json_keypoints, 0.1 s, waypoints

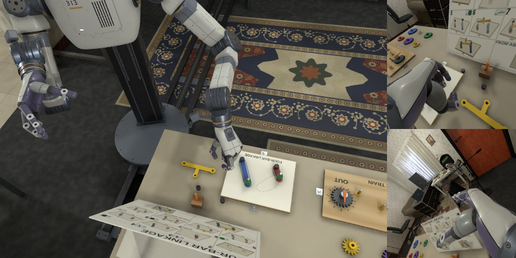R 553 -35 431, 55 81 -21, 82 -57 -7, 96, tips 15 -12 123, 21 106 124, 4 106 125, -13 107 122, -28 104 102. L 567 352 86, 19 -32 -93, -86 -51 0, 17, tips 16 -23 107, 17 -68 108, 7 -43 75, -10 -40 66, -22 -39 60. Base. Camera 1022 315 949, -58 -3 -82, 9 99 -10
{"right": {"points": [487.7, -132.5, 456.7, 505.6, -2.2, 435.2, 600.7, -68.2, 427.4], "thumb": [14.9, -12.0, 123.1], "index": [21.1, 105.6, 124.2], "middle": [3.9, 106.3, 125.3], "ring": [-12.5, 106.7, 121.6], "little": [-28.2, 104.4, 102.2]}, "left": {"points": [543.9, 390.4, 197.5, 551.0, 342.9, 86.0, 582.9, 361.8, 86.1], "thumb": [16.5, -23.4, 106.6], "index": [17.1, -67.8, 107.7], "middle": [6.7, -43.3, 74.7], "ring": [-9.9, -40.4, 66.2], "little": [-21.6, -39.1, 59.7]}, "base": [0.0, 0.0, 0.000]}

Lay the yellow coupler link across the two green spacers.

{"right": {"points": [487.7, -132.4, 457.0, 505.6, -2.1, 435.5, 600.6, -68.1, 427.6]}, "left": {"points": [548.1, 363.1, 197.1, 538.4, 329.4, 81.0, 572.1, 337.2, 81.1], "thumb": [16.9, -25.6, 105.1], "index": [17.7, -64.5, 106.7], "middle": [6.7, -43.2, 73.7], "ring": [-9.9, -40.7, 65.3], "little": [-21.2, -39.2, 59.1]}}
